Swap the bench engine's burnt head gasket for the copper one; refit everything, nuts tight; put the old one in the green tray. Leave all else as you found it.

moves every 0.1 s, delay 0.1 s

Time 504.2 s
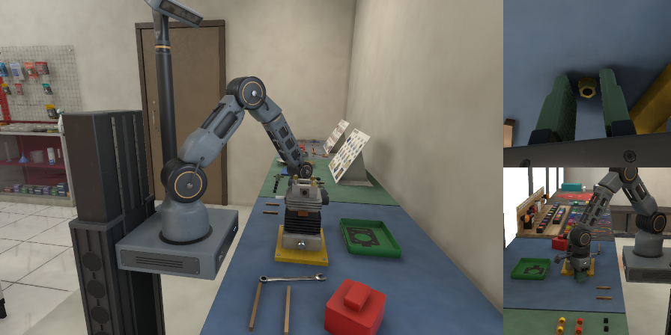C514 R543613488500600500534500406021e495497464

hold
hold
hold
hold
R500486499500498500500
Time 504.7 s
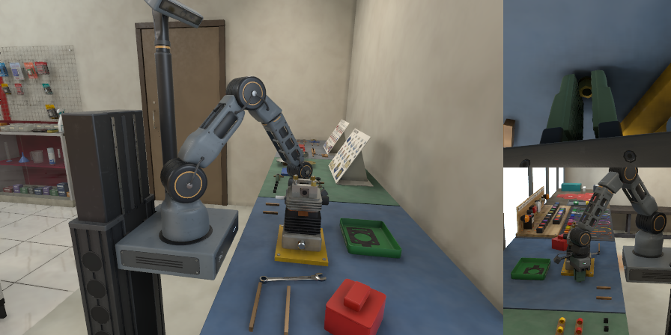C514 R543613488500600500534500406012e496497464

R500470499500497500500
R499456499500494500500
R499449500500492500500
R499445500500490500500
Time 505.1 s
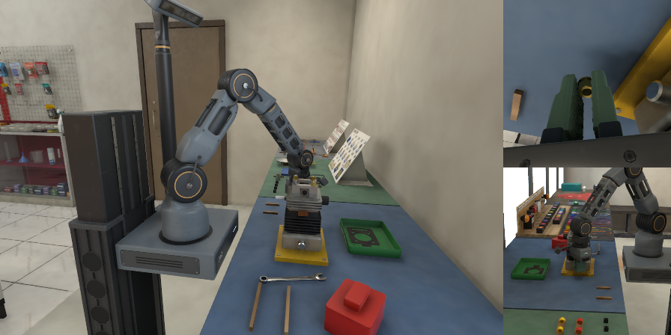C514 R543596488500600500542500409012e486490459

R498444499500488500500
R494446497500483501500
R490448495499477501500
R486454488499467500500
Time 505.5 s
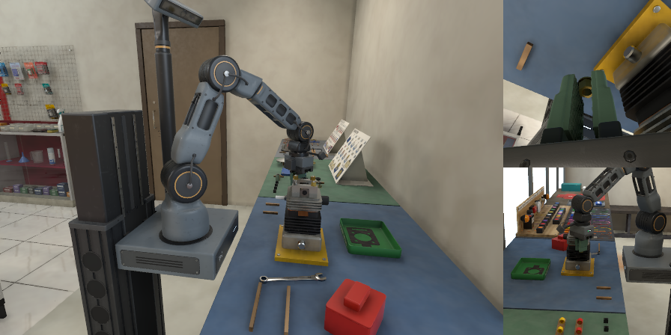C514 R541573487500600500564500423012e474483453

R484460479500458500500
R486469467500454501500
R490475458499453501500
R494480453499453501500
